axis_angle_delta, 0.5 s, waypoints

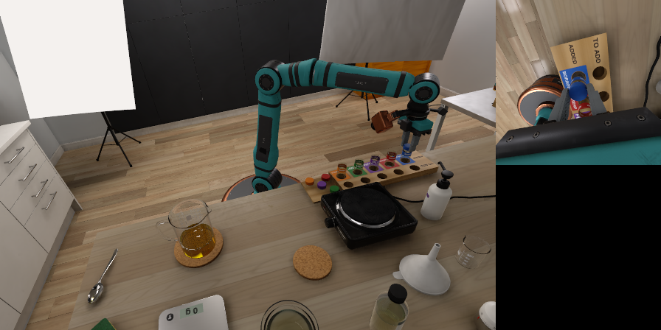R 501 439 999, 0 0 -100, 100 -6 0, 32. Base. Camera 1166 -327 1603, -79 17 -59, 28 95 -12

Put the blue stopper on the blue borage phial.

position: 0.1 0.1 0.8; rotation: -0.66 0.75 0.02 0.5; gripper: 0.0
base: 0.0 0.0 0.0
